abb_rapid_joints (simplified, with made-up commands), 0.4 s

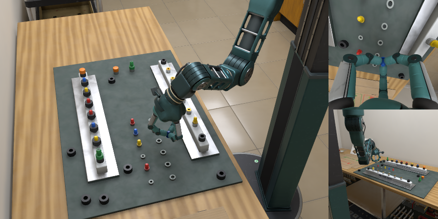R joints -48 23 98 -29 -91 -140, 428 303 962, 1 1 -100, -100 1 -1, 8, tips 0 -13 136, 10 6 136, -11 6 136. Torso joints 751. Base. Camera 468 1140 1804, -2 -75 -66, -100 3 0
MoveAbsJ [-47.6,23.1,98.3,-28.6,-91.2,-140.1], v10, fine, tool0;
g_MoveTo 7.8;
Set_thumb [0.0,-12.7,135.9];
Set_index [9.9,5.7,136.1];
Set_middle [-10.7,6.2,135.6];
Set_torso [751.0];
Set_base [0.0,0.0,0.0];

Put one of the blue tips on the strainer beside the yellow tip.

MoveAbsJ [-43.1,10.4,120.1,-29.2,-100.1,-144.6], v300, fine, tool0;
g_MoveTo 0.0;
Set_thumb [0.0,-9.8,134.0];
Set_index [5.1,2.9,133.1];
Set_middle [-6.9,4.3,133.0];
Set_base [-0.1,0.0,0.0];
